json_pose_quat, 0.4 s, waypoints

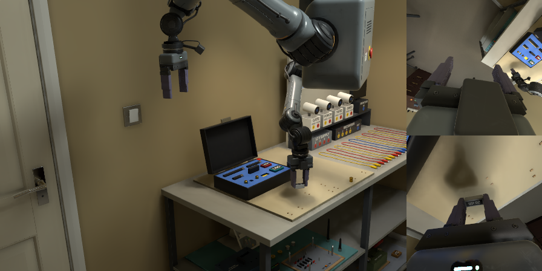R 159 -184 76, 0 0 -100, -82 -58 0, 41. L 448 291 545, 0 0 -100, 0 -100 0, 94. Base. Camera -228 1445 803, 43 -85 -29, -90 -44 -4
{"right": {"position": [0.159, -0.184, 0.076], "rotation": [0.002, -0.888, 0.460, 0.001], "gripper": 0.041}, "left": {"position": [0.448, 0.291, 0.545], "rotation": [0.000, 1.000, 0.000, 0.000], "gripper": 0.094}, "base": [0.000, 0.000, 0.000]}

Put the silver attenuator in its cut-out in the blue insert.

{"right": {"position": [0.269, -0.222, 0.106], "rotation": [-0.001, -0.958, 0.288, 0.001], "gripper": 0.030}}
